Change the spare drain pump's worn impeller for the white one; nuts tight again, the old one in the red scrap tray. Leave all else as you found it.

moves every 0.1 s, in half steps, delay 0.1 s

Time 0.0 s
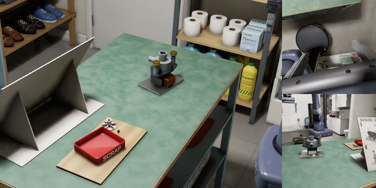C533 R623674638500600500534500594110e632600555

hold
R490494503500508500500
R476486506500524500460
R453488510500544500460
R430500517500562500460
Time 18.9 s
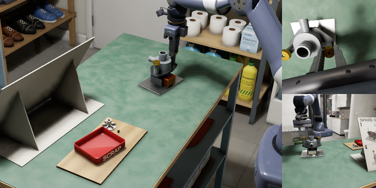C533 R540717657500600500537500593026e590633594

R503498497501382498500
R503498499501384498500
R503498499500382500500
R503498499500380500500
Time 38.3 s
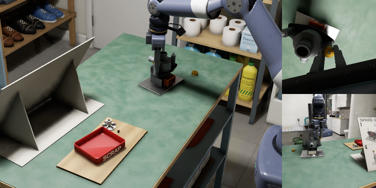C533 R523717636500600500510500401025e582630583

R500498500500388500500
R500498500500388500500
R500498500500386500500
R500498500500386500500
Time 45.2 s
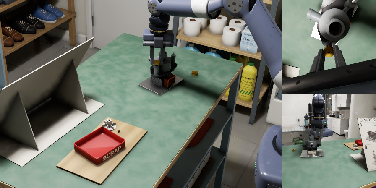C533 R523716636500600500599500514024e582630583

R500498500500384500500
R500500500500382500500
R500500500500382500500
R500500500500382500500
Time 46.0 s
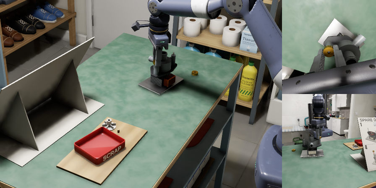C533 R523716636500600500466500594024e582630583

R501500498502380501500
R501500498502380501500
R501500498500382500500
R501500498500384500500
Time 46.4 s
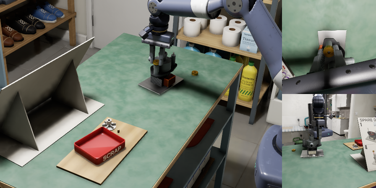C533 R523716636500600500405500531024e582630583

R501500498500390500500
R501500498500418500500
R501500498500448500511
R501500498500476500500
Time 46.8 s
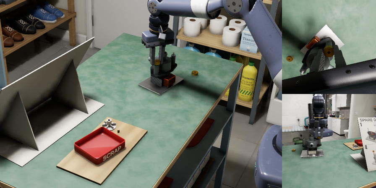C533 R522716636500600500411500455024e582630583

hold
hold
R503498499500510500500
R503498499500550500500
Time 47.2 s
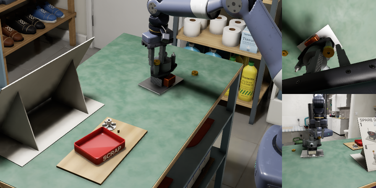C533 R522717636500600500416500446035e582630583

R503498499500594500500
R502498501502614501500
R502498501502618501500
R503498499500618500500
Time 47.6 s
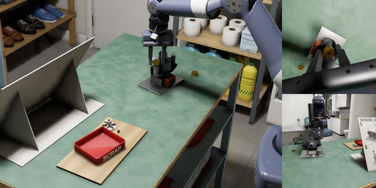C533 R522717636500600500400500502035e582630583

R503498499499616502500
R503498499499614502500
R503498499500618500500
R503498499500618500500
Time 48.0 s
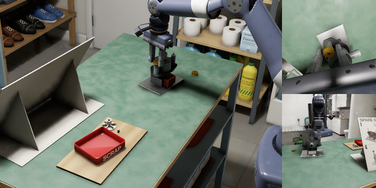C533 R522716636499600500439500579035e582630583

R501498498500616500500
R501498498500616500500
R503500499500618500500
R503498499499618502500
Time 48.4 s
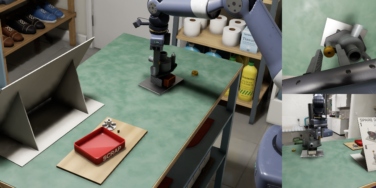C533 R522716636500600500523500597035e582630583

R502498501499614502500
R502498501500616500500
R503500499500618500500
R501498498500618500500
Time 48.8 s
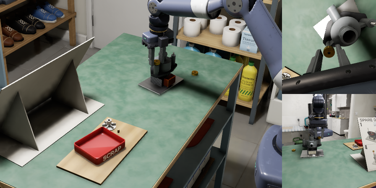C533 R523717636500600500590500543035e582630583

R501498498500616500500
R501498498500620500500
R503498499501616503500
R502498501501618503500
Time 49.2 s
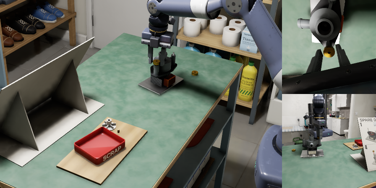C533 R522717636500600500590499457035e582630583

R503498499500618500500
R503500499498618499500
R503498499500612500500
R502498501500584500500
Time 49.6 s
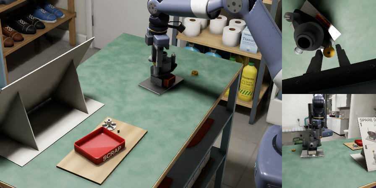C533 R522717636500600500523500403035e582630583

R501498498500550500465
R501498498502524501500
hold
R503498499
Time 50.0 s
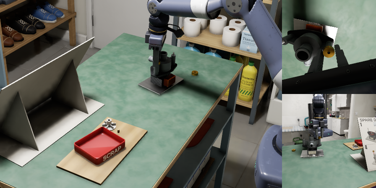C533 R522717636500600500479500402026e582630583

hold
hold
R503498499500450500500
R503498499500400500500
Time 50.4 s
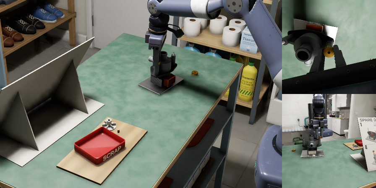C533 R522717636500600500483500401024e582630583

R503498499500384500500
R503498499500384500500
R503498499500384500500
R503498499500382500500
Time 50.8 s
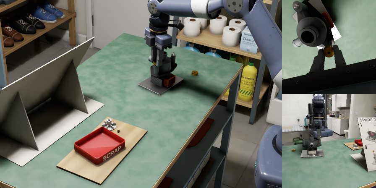C533 R522717636499600500565500424024e582630583

R502498501501382498500
R502498501501384498500
R502498501500382500500
R502498501500384500500
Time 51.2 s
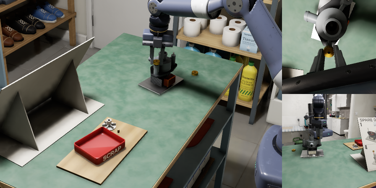C533 R523716636500600500600500503024e582630583

R500498500500384500500
R500498500500384500500
R500498500500380500500
R500498500502380501500
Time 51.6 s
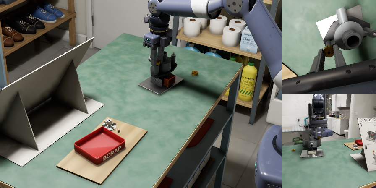C533 R523716636500600499560501580024e582630583

R500498500502382501500
R500498500500384500500
R500498500502382501500
R500498500502384501500
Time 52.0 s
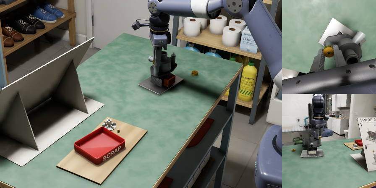C533 R523716636500600499475500597024e582630584

R501498498500384500500
R501498498502382501500
R501498498502382501500
R501498498500382500500
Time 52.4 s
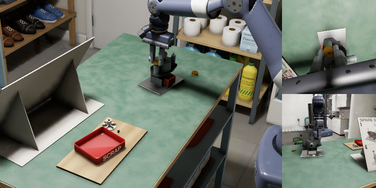C533 R523716636500600500409500542024e582630583

R501498498500382500500
R501498498500388500500
R501498498500418500500
R501498498500450500511
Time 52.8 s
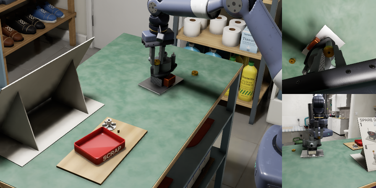C533 R522716636500600500408500460024e582630583

R501498498500476500500
hold
hold
R503498499500508500500
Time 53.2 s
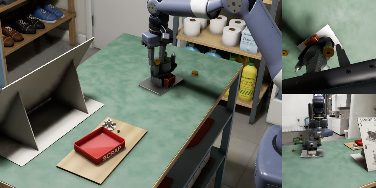C533 R522716636500600500416500446035e582630583

R503498499500550500500
R503498499500594500500
R503498499500614500500
R502498501502616501500
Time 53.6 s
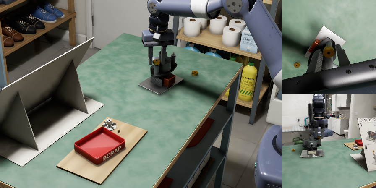C533 R522716636500600500400500490035e582630583

R502498501502618501500
R503498499500618500500
R503498499499618502500
R503498499499620502500
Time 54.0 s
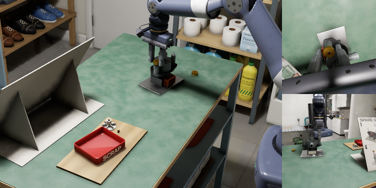C533 R522716636500600500431500572035e582630583

R503498499500616500500
R503500499500616500500
R501500498500616500500
R501498498500618500500
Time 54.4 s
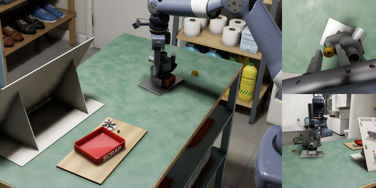C533 R522716636500600500513500599035e582630583

R503498499500616500500
R503498499499618502500
R502498501499616502500
R502498501500618500500
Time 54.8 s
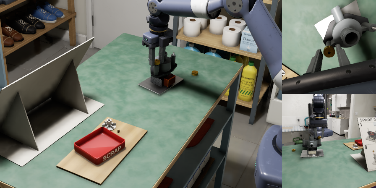C533 R522716636500600500585500553035e582630583

R503498499500618500500
R501498498500618500500
R501498498500618500500
R503500499500616500500
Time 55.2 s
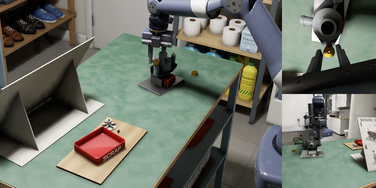C533 R522716636500600500594500467035e582630583

R503498499502616501500
R502498501502618501500
R501498498499618502500
R503498499499614502500
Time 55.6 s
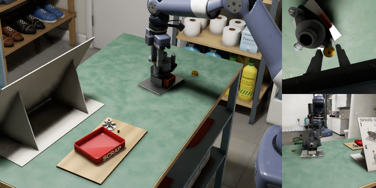C533 R522716636500600500533500406035e582630583

R503498499500582500500
R503498499500550500465
R500498500500524500500
hold
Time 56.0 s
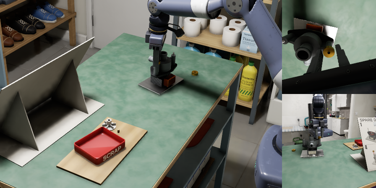C533 R522716636500600500479500402029e582630583

hold
R503500499
hold
hold
R503500499500450500500
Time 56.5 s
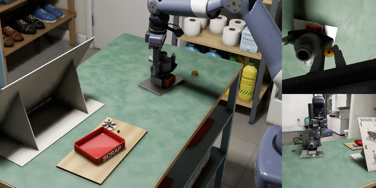C533 R522716636500600500479500402024e582630583

R503500499500400500500
R503500499500386500500
R503500499500384500500
R503500499500384500500
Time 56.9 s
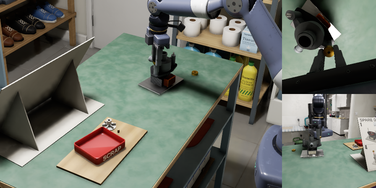C533 R522716636500600500547500412024e582630583

R503500499500384500500
R502500501500384500500
R502500501500384500500
R502500501500384500500
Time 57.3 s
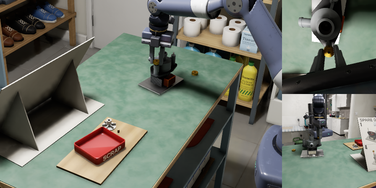C533 R522716636500600500598500481024e582630583

R502500501500382500500
R500500500500382500500
R500500500500382500500
R500500500500384500500
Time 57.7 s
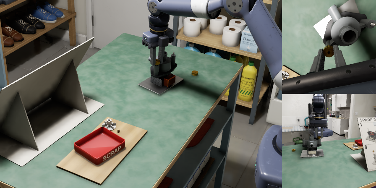C533 R523716636500600500577500564024e582630583

R500500500500380500500
R500500500500382500500
R500500500500382500500
R500500500500380500500
